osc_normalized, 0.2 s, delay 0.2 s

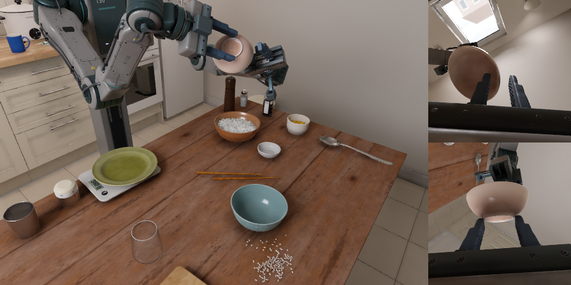R 788 -156 450, 42 82 -40, -31 54 78, 50. L 812 -91 429, 11 -85 52, 84 36 40, 30. Camera 1205 -719 631, -53 65 -55, 77 64 2

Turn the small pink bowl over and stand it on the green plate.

[0.000, 0.000, 0.000, 0.000, 0.000, 0.000, 0.20, 0.000, 0.000, 0.000, 0.000, 0.000, 0.000, 1.00]
